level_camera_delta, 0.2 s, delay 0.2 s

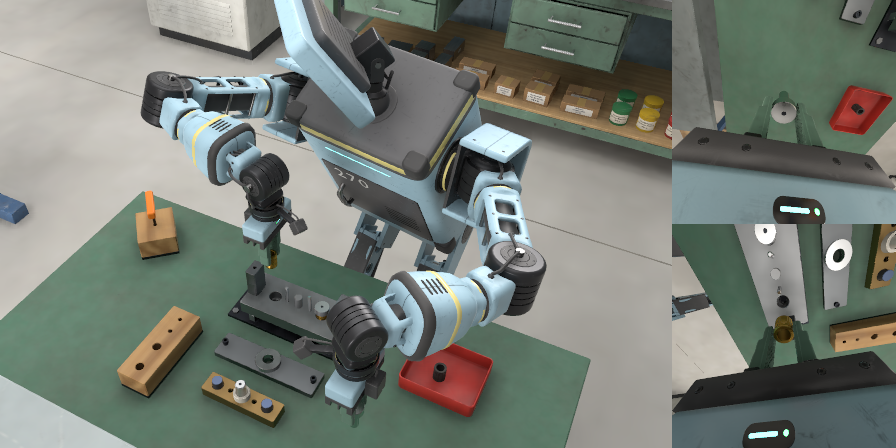R -134 1022 991, -1 100 1, -45 0 -89, 25. L 31 987 609, 0 100 0, 48 0 88, 31. Base. Camera 1212, 0 69 73, 100 0 0

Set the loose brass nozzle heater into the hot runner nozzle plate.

R504539500500500500495 L500500500500500500495 B500500500
